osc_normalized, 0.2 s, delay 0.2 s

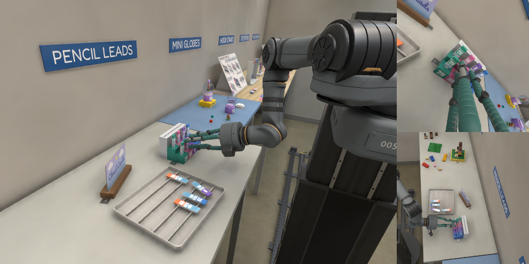R -53 -523 894, 1 -94 -34, -1 -34 94, 30. Base. Camera 639 -190 1293, -83 -36 -43, -43 90 5

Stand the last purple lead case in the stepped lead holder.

[0.087, 0.036, 0.019, 0.082, -0.236, -0.263, 0.53, 0.000, 0.000, 0.000]
